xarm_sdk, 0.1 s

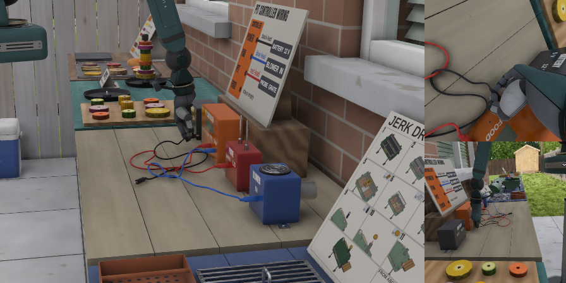R 520 -168 32, -4 -62 -79, 34 73 -59, 0, tips 18 35 105, 19 56 108, 7 45 62. Base. Camera -503 -1612 514, 58 77 -26, 80 -60 1
arm.set_servo_cartesian([520.1, -168.0, 31.7, -143.2, 10.6, 162.9])
arm.set_gripper_position(3)
arm.move_thumb(18.2, 35.3, 105.3)
arm.move_index(18.5, 56.1, 107.7)
arm.move_middle(6.5, 45.2, 61.5)
base.move(0.0, 0.0, 0.0)

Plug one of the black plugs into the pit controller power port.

arm.set_servo_cartesian([520.9, -168.8, 32.6, -143.2, 10.6, 163.4])
arm.set_gripper_position(0)
arm.move_thumb(19.2, 42.9, 101.1)
arm.move_index(19.6, 48.9, 103.5)
arm.move_middle(6.5, 45.7, 62.0)
base.move(0.1, 0.0, 0.0)
